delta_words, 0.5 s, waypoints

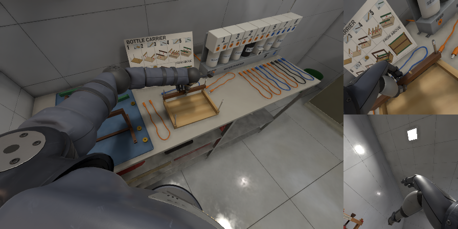R 137 -264 270, 23 2 97, -5 -100 3, 96, tips 15 -12 123, 21 106 124, 4 106 125, -13 107 122, -28 104 102. L 81 572 572, 2 100 -1, 24 -1 -97, 12, tips 15 -32 125, 21 -60 126, 4 -60 126, -13 -57 122, -27 -56 109. Base. Head 25 55. Camera 644, 0 82 57, 100 0 0

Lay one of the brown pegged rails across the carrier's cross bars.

R near 1i500500500r500500500 L down 18 near 1 tipaway 0 open 3t500502500i500498500m500498500r500499500l500498500 B500500500 E501499
